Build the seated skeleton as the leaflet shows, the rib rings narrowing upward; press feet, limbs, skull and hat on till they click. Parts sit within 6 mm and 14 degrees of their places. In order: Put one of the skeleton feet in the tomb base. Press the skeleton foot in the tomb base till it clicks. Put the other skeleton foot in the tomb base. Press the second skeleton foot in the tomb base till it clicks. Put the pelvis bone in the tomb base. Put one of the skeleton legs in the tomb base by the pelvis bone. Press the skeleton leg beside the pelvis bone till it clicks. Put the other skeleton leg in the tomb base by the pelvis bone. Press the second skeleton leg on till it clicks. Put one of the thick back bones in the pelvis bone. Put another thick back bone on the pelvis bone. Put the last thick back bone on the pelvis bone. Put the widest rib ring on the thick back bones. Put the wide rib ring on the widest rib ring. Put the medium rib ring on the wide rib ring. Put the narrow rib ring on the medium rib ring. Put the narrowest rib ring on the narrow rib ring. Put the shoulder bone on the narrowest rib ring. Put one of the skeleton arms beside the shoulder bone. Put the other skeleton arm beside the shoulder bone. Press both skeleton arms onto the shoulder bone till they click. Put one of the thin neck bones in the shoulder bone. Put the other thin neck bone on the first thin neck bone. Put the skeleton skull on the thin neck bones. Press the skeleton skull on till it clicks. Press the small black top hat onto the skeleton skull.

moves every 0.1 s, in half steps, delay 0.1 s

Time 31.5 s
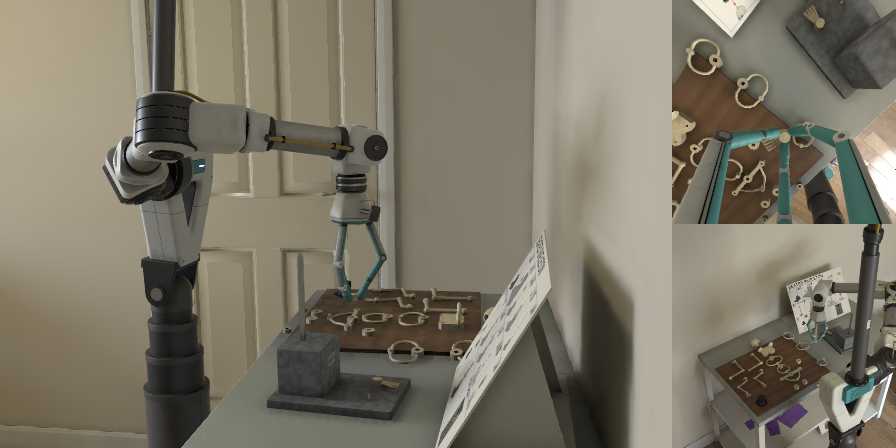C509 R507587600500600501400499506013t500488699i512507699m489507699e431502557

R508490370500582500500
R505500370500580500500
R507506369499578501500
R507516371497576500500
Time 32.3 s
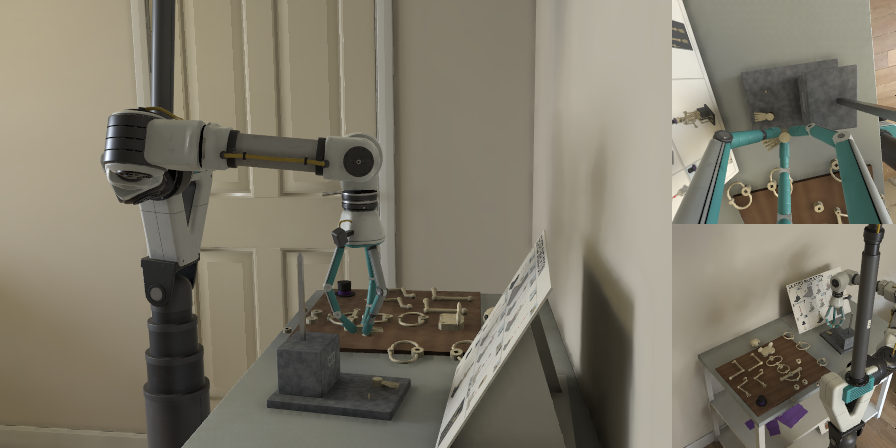C509 R510591554500600501447499585013t500488699i512507699m489507699e421509551

R506558407499556499500
R502558439499542499500
R500552470497528500500
R499534493
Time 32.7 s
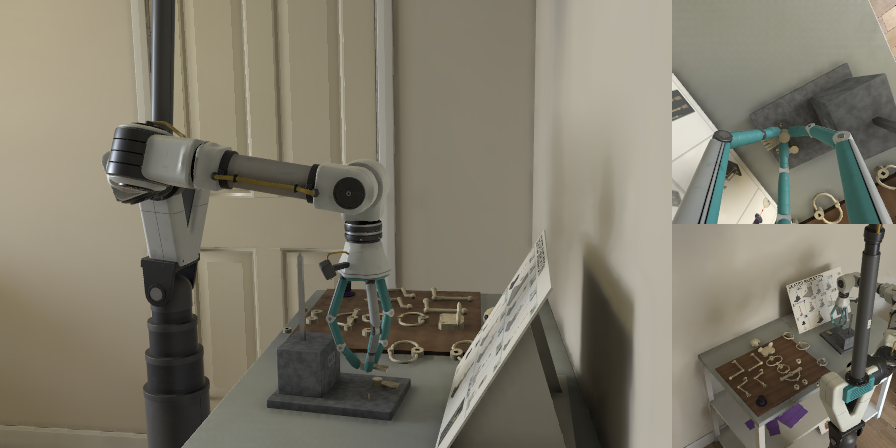C509 R511601539500600501476499597013t500488699i512507699m489506699e422514551

R500514500499506499500
R500502503
hold
hold
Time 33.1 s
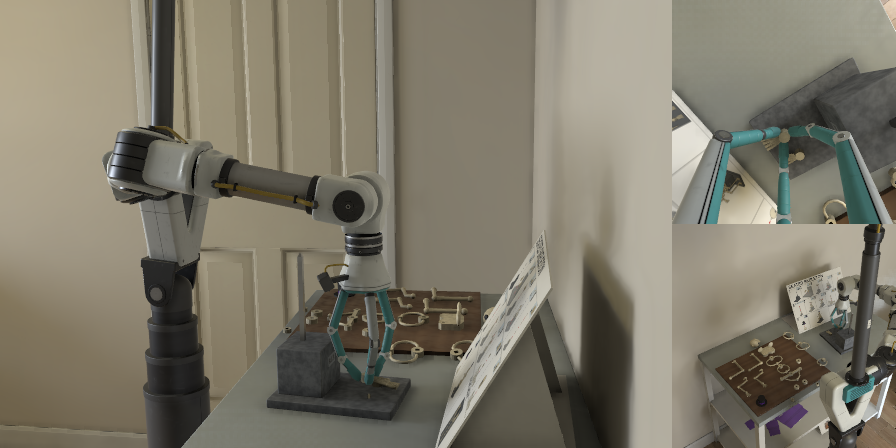C509 R511605538500600501480499598013t500488699i512507699m489506699e423516551

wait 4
R497496503
Ri491494497m510495496
hold
hold
R501506504504496502500
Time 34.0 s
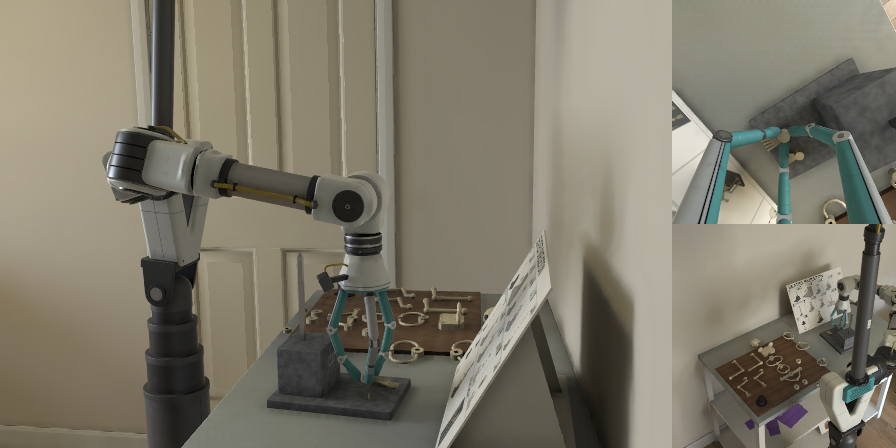C509 R511605538501600501480499598013t500488699i512507699m489507699e423516551

R504518504508490503500
R504526502
R501524501
R500516503
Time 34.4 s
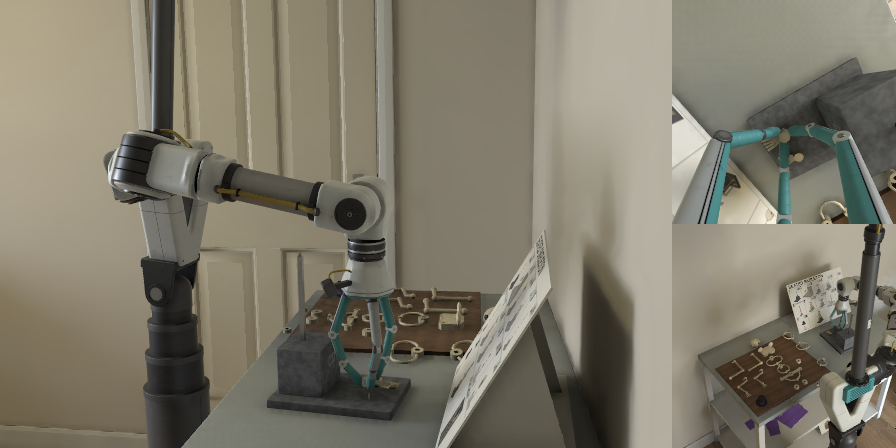C509 R512607538499600504476496597013t500488699i512507699m489507699e425518551

R498510504500500500500
hold
R498502504
R497500503
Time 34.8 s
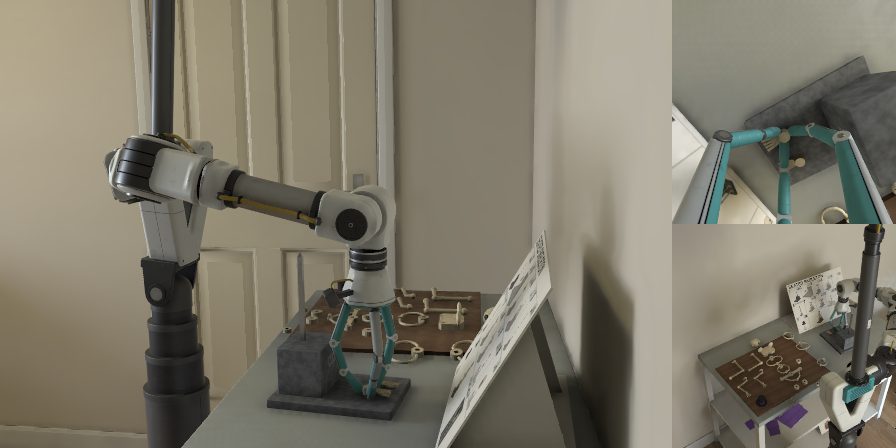C509 R512610538499600505476495597013t500488699i512507699m489507699e426519551

R496500501
R497500500
R499502501
hold
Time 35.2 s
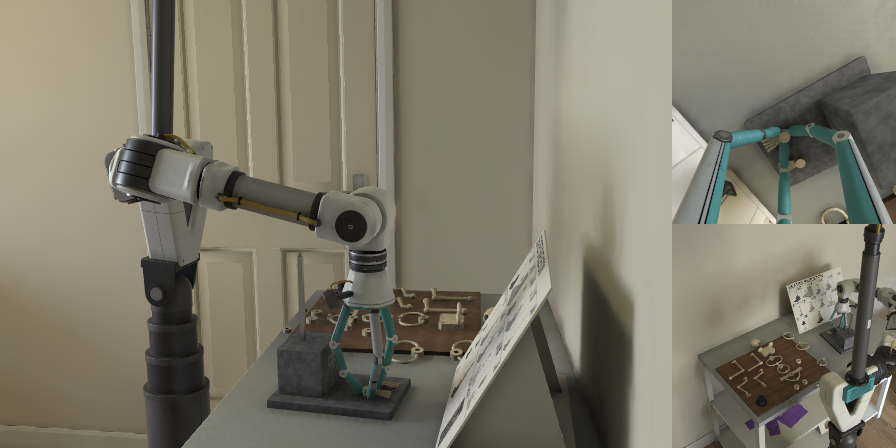C509 R512611538499600505476495597013t500488699i512506699m489507699e426519551

hold
hold
R497498503
hold
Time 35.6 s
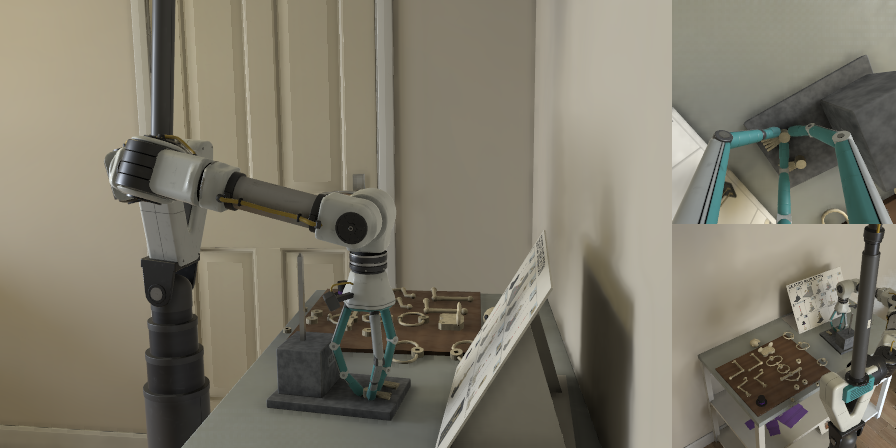C509 R512611538499600505476495597013t500488699i512506699m489507699e426519551

hold
hold
Rt500503499i495498498m505497498
Rt500501500i500500501m501500500
Rt500499500i501500500m499501500
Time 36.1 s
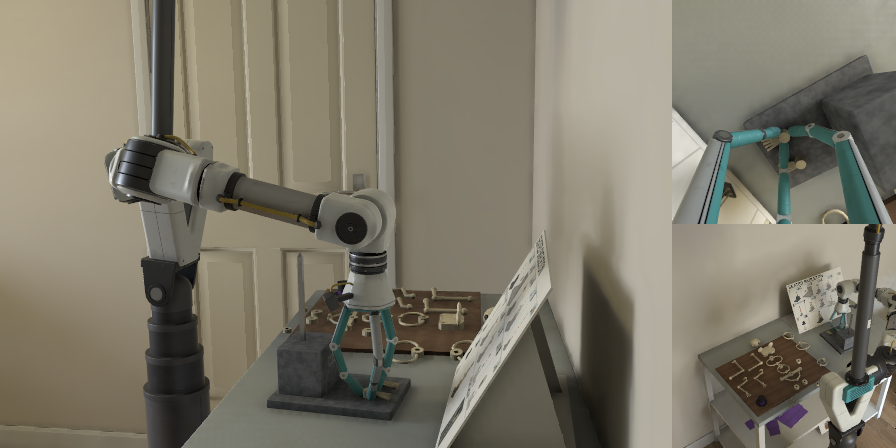C509 R512611538499600505476495597014t500487699i512507699m488507699e426519551

Rt500498500i502500500m499501500
Rt500497500i502501500m499501500
Rt500497500i503501500m498501500
Rt500497500i503502500m497502500
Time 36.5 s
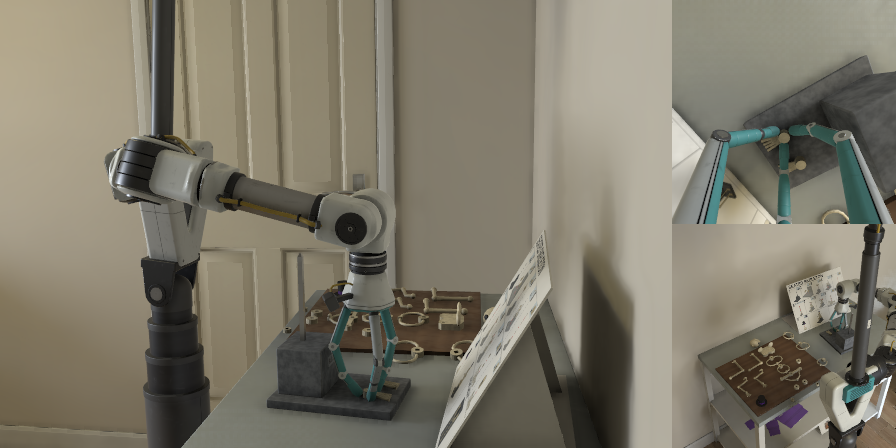C509 R512611538499600505476495597019t500485699i514508699m486508699e426520551

Rt500497500
Rt500497500m498501500
Ri501501500
Rm499500500
R498494504
R498490504
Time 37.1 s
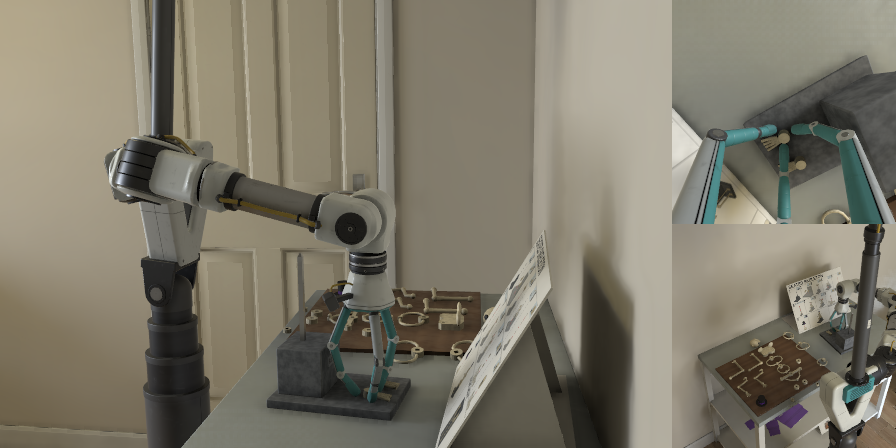C509 R512611538499600505476495597026t500480699i517510699m483510699e426519551

R498482504
R499476501t500499500
R499474501
R499478501
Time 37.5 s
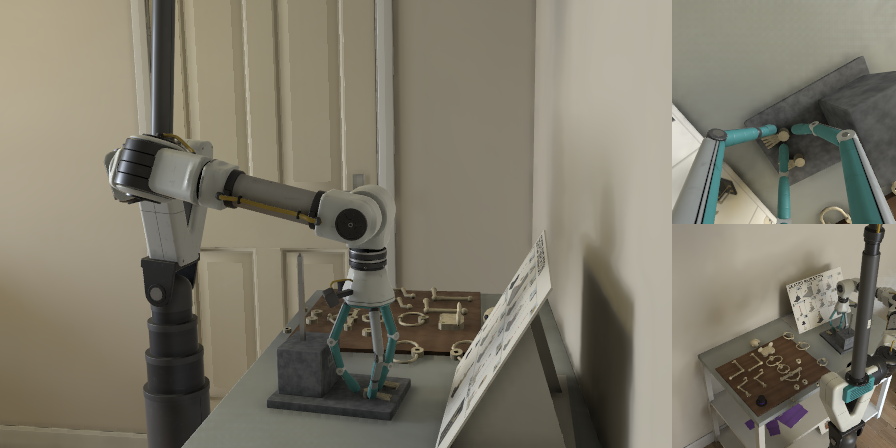C509 R512609538499600505476495597027t500480699i517510699m483510699e425519551

R497486503
hold
hold
hold
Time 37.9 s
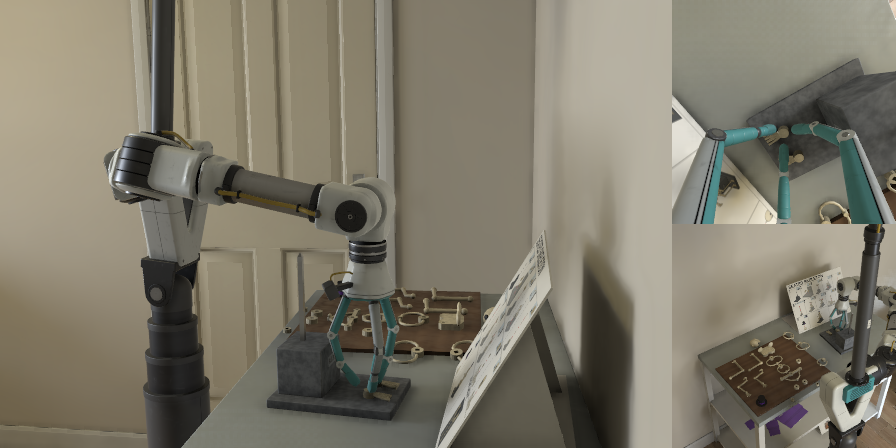C509 R512607538499600505476495597027t500479699i517510699m483510699e425518551

R500496506494498500500t500504500i496498500m504498500
R500496506490498498500
Rm504498500e499492501
R498498504t500504500i496498500m504498500
Ri496498500m504498500
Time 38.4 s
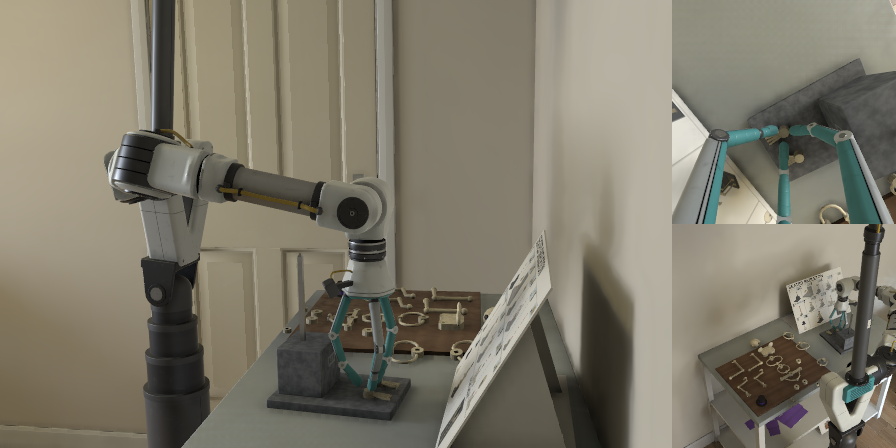C509 R512607538499600501475499597019t500483699i514508699m486508699e425517551

Rt500504500i496498500m504498500
Rt500504500i496498500m504498500
R498498504i496498500m504498500
R498502504t500504500i496498500m504498500
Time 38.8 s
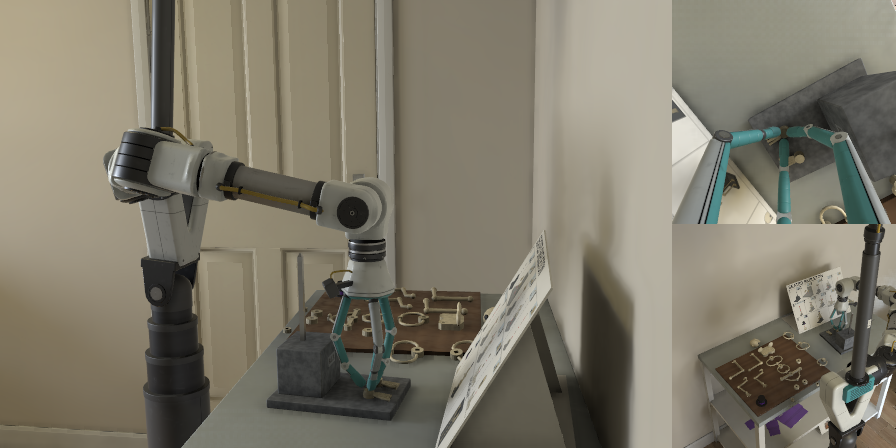C509 R512607538500600500475499597009t500488699i509506699m491505699e425516551

R497506503t500504500i496498500m504498500
R496512501i496498500m504497500
R494516500t500504500i496497500
R492524499500500503500
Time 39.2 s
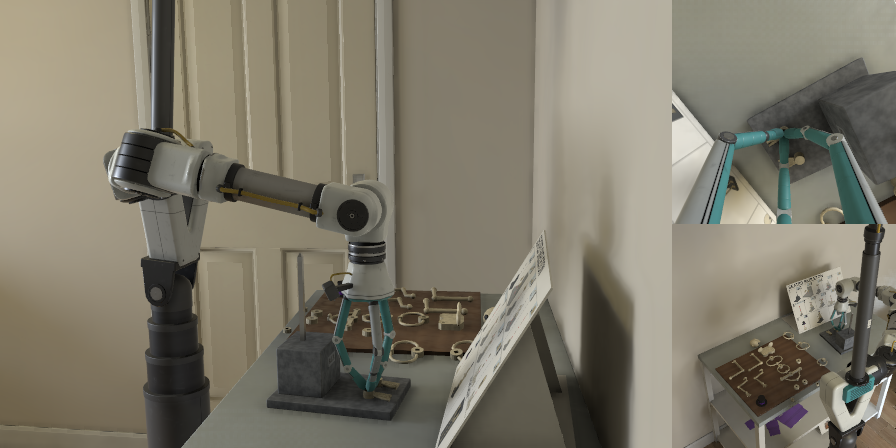C509 R512608538500600501475499597001t500493699i506503700m495503700e425517551

R492534497t500504500
R490544495500500506500t500504499i495497498m506497498
R488548495t500510496i487493494m513493494
R488550495t500515493i480489490m521489490
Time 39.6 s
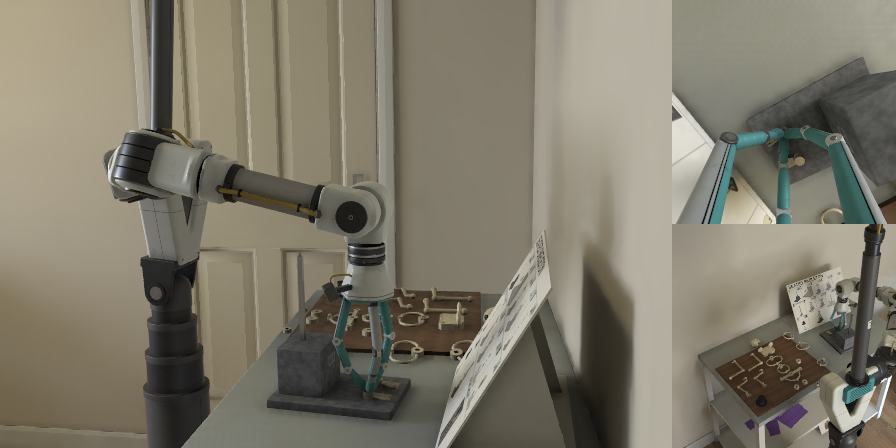C509 R512609539500600500475499597000t500493699i505503699m495503699e426518551

Rt500516494i479488491m521488491
hold
hold
R490530498501500504500t500510497i485491494m515492494
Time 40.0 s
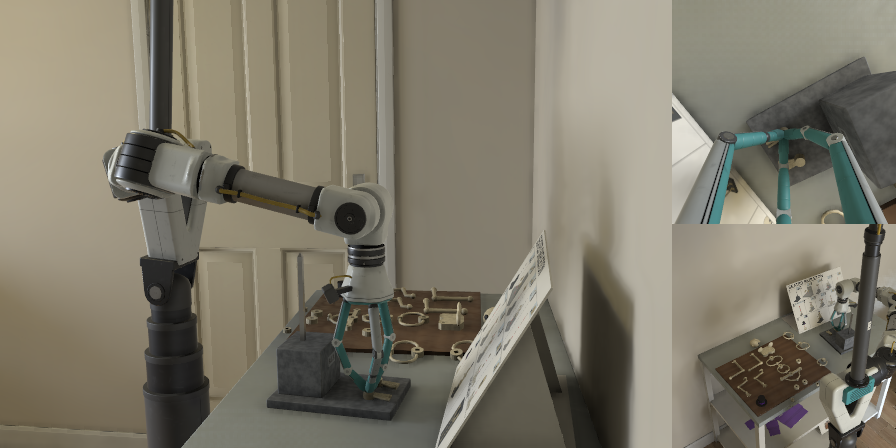C509 R512609538500600500475500597000t500495697i504502697m496502697e426518551

R494516500500500503500t500490501i505503500m495503500
R496502501500500500500t500467502i528516502m472517502
R497486503t500460503i537521503m464522503
R501460507499502499500t500469501i539522503m461523503
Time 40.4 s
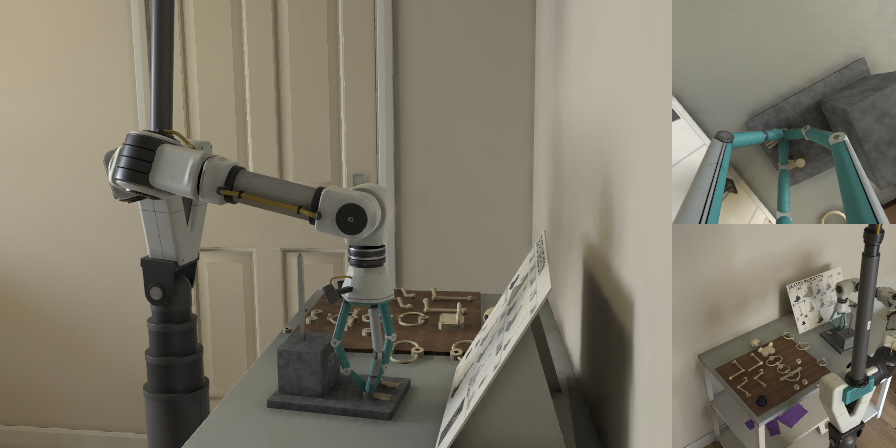C509 R512610538499600500475500597008t500483698i506504696m494504696e425518551

R503436516499506499500t500488500i516510500m480511500
R514428543500512500500m495502500
R526436575500518500500i503502500m502499500e522468513
R543456603500524500500i503502500e540470521
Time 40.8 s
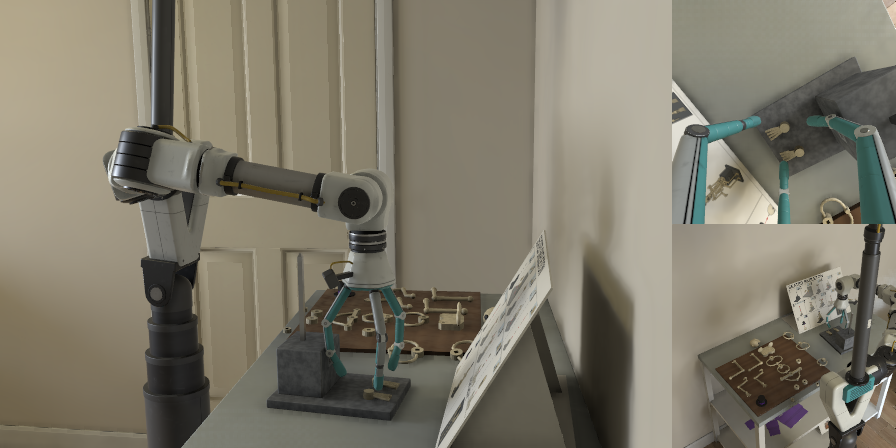C509 R513602540500600500478500598083t500453700i540523699m456525699e424515551

R549476619499528501500i500499500m502499500
R552488625500530500500i499499500
R552492625500530500500i498499500
R552494625500532500500
